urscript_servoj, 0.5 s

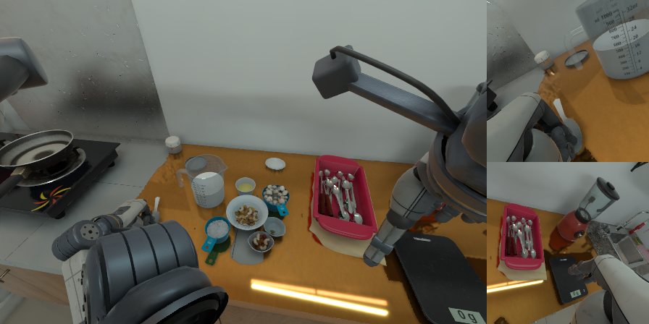R joints 126 8 -77 111 -87 102 -78, 318 63 329, 0 0 -100, 100 0 0, 96, tips 15 -12 123, 21 106 124, 4 106 125, -13 107 122, -28 104 102. L joints -24 -8 98 119 59 -73 -28, 69 507 14, 25 9 -96, -56 -80 -22, 0, tips 22 -44 80, 17 -49 125, 6 -44 74, -10 -40 67, -22 -38 60. Torso joints 558. Camera 90 68 539, 46 62 -64, 80 -60 0
servoj([2.2002, 0.1426, -1.3496, 1.9289, -1.5098, 1.7804, -1.3528]) # right
rq_move(0) # right
set_thumb([0.015, -0.012, 0.123]) # right
set_index([0.021, 0.106, 0.124]) # right
set_middle([0.004, 0.106, 0.125]) # right
set_ring([-0.013, 0.107, 0.122]) # right
set_little([-0.028, 0.104, 0.102]) # right
servoj([-0.4191, -0.1337, 1.7065, 2.0798, 1.0353, -1.2805, -0.4905]) # left
rq_move(255) # left
set_thumb([0.022, -0.044, 0.080]) # left
set_index([0.017, -0.049, 0.125]) # left
set_middle([0.006, -0.044, 0.074]) # left
set_ring([-0.010, -0.040, 0.067]) # left
set_little([-0.022, -0.038, 0.060]) # left
set_torso([0.558])

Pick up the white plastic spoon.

servoj([-0.4192, -0.1343, 1.7077, 2.0812, 1.0364, -1.2812, -0.4905]) # left
set_thumb([0.021, -0.044, 0.081]) # left
set_index([0.017, -0.045, 0.124]) # left
set_middle([0.006, -0.043, 0.075]) # left
